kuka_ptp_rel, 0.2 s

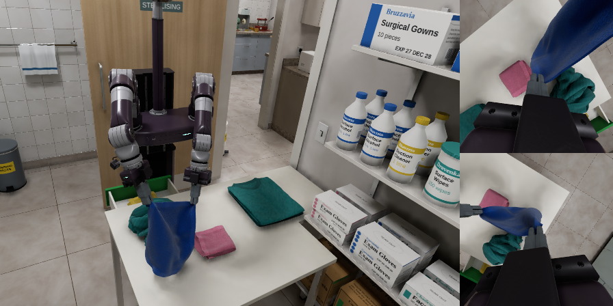R joints 16 40 13 63 23 51 -69, 625 -283 1157, 33 22 -92, 64 -77 4, 4. L joints -26 45 22 61 8 33 -25, 578 -87 1060, 27 -22 -94, -71 -71 -4, 2. Torso joints 839. Base. Camera 1437 -533 1815, -72 49 -48, 51 85 10

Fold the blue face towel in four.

R: PTP_REL {A1 -1.44, A2 -3.52, A3 1.00, A4 3.05, A5 -2.78, A6 -3.28, A7 1.61}
R: GRIP(0.7)
L: PTP_REL {A1 0.79, A2 -3.36, A3 -0.88, A4 1.57, A5 -5.12, A6 2.29, A7 3.18}
L: GRIP(0.1)
